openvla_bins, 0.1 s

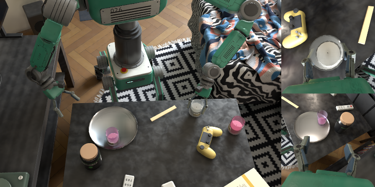R -325 64 1323, 57 74 35, -58 67 -47, 94. L 288 83 1506, -32 92 23, -89 -38 26, 65. Base. Camera 1316, 0 -58 -82

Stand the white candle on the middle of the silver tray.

128 128 128 128 128 128 207 128 123 120 128 128 128 122 128 128 128
